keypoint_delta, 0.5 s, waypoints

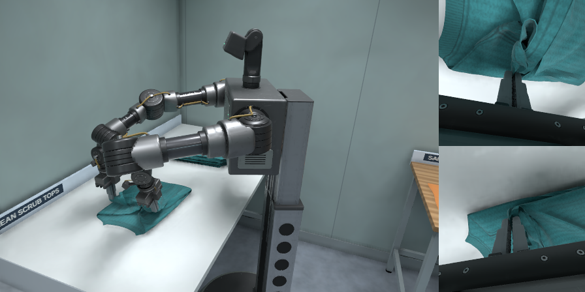R -429 736 1182, 4 100 8, 37 -9 93, 5. L -235 737 1100, 12 94 31, 35 -33 88, 3. Base. Camera 1598, 1 39 92, 100 -3 0

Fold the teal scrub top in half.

R494514483499501501502499509 L494514486501497505498501498 B500500500
